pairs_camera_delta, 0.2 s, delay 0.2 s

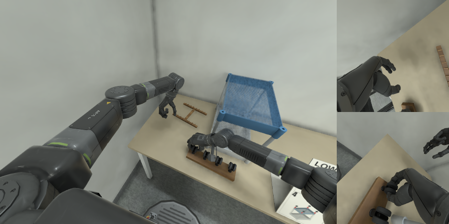R 158 216 714, 5 65 76, -87 -35 35, 25, tips 15 28 124, 24 68 125, 6 68 125, -10 40 64, -21 39 57. L 10 18 751, 34 85 41, 91 -18 -37, 44, tips 15 -17 125, 24 -76 126, 6 -76 125, -10 -40 66, -21 -39 59. Base. Head 19 45. Camera 718, 0 -70 -71

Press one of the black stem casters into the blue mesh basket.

R: position x=+0 y=-2 z=-2 grip=-15 thumb thumb_x=+1 thumb_y=+16 thumb_z=-4 index index_x=-1 index_y=-9 index_z=-2 middle middle_x=+0 middle_y=-8 middle_z=-3 ring ring_x=+0 ring_y=+0 ring_z=-5 little little_x=+0 little_y=+0 little_z=-2 | L: position x=+0 y=+0 z=+0 grip=-1 thumb thumb_x=+0 thumb_y=-1 thumb_z=+0 index index_x=+0 index_y=+0 index_z=+0 middle middle_x=+0 middle_y=+0 middle_z=+0 ring ring_x=+0 ring_y=+0 ring_z=+0 little little_x=+0 little_y=+0 little_z=+0 | base forward=+0 left=+0 turn_left=+0.0
